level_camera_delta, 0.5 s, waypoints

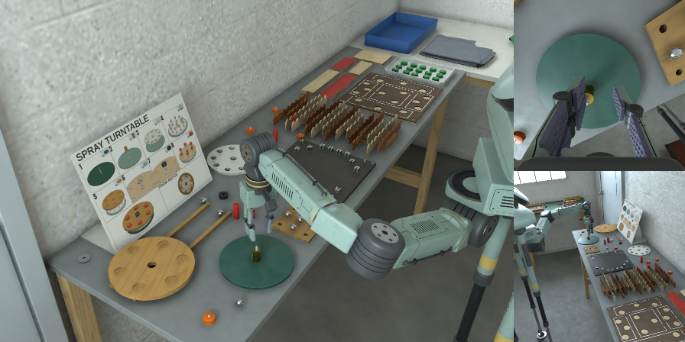R -1 904 1062, 0 100 0, 92 0 40, 36. Base. Camera 992, 0 56 83, 100 1 0

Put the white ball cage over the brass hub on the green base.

R523494602500585500483 B500500500
